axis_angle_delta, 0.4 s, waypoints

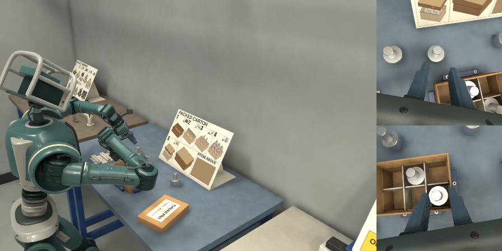R 380 17 149, 48 15 -86, 29 -96 0, 29. L 466 197 173, 57 -10 -82, -18 -98 0, 29. Base. Camera -24 -1350 958, 42 81 -40, 89 -46 1

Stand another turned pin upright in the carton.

right position: 0.0 -0.1 0.0; rotation: 1.00 -0.05 0.08 0.1
left position: 0.0 -0.1 0.0; rotation: 0.96 0.12 0.25 0.1
base: -0.6 -5.1 2.4
